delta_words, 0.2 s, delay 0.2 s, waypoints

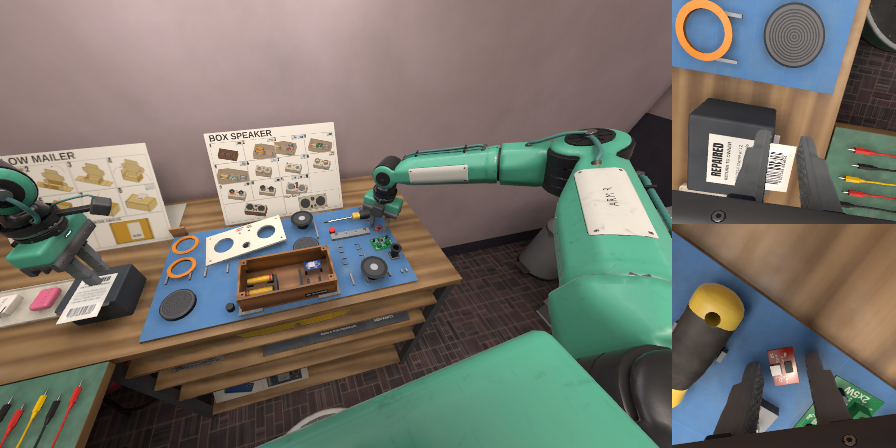R 143 555 562, -1 100 0, 87 1 -50, 34. L -476 397 267, 0 100 -1, 24 -1 -97, 22. Base. Camera 577, 0 70 72, 100 0 0

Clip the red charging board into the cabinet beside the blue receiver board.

R down 1 ccw 1 close 34 L left 1 away 1 tipaway 1 B500500500
